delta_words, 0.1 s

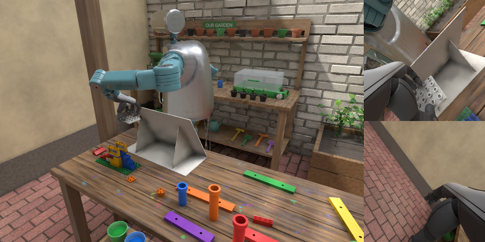R -52 438 1961, -1 100 1, -95 -1 30, 96, tips 15 -12 123, 21 106 124, 4 106 125. L -243 409 979, 0 100 1, -68 1 -73, 30, tips 16 -17 108, 16 -78 108, 6 -45 63. Base. Camera 654, -1 40 92, 100 2 0

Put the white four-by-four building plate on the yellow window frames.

R right 0t500500500 L left 38 down 35 away 1 ccw 4 close 15t500492498i501509497m500500500 B500500500
